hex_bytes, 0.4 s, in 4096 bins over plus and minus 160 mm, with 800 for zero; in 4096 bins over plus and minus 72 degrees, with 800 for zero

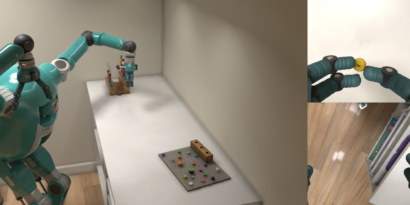R -482 605 1285, -1 100 0, 71 0 70, 126, tips 0 -75 146, 12 74 147, -12 74 147. L -135 818 1938, 0 98 -18, 1 18 98, 5, tips 0 14 129, 12 -12 133, -12 -4 129. Base. Camera 1772, 0 43 90, 100 0 0

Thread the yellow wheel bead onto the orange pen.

8008008008008008000008008008008008008008008008008778E178C80280581CFFF8008008008008008008008008007FF806800
